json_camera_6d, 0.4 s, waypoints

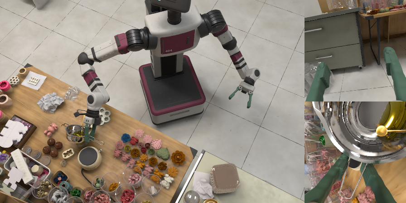R -322 190 1521, -18 96 20, 35 -13 93, 22. L 512 0 1742, -49 81 -33, -87 -45 19, 100. Camera 2018, -5 -47 -88
{"right": {"position": [-0.322, 0.190, 1.521], "rotation": [-0.918, -0.239, 0.315, 0.352, -0.129, 0.927], "gripper": 0.022}, "left": {"position": [0.512, 0.000, 1.742], "rotation": [-0.008, -0.381, -0.925, -0.870, -0.454, 0.194], "gripper": 0.100}}

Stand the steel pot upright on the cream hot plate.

{"right": {"position": [-0.322, 0.191, 1.511], "rotation": [-0.917, -0.245, 0.316, 0.361, -0.167, 0.918], "gripper": 0.013}, "left": {"position": [0.512, 0.000, 1.743], "rotation": [-0.008, -0.380, -0.925, -0.870, -0.454, 0.194], "gripper": 0.100}}
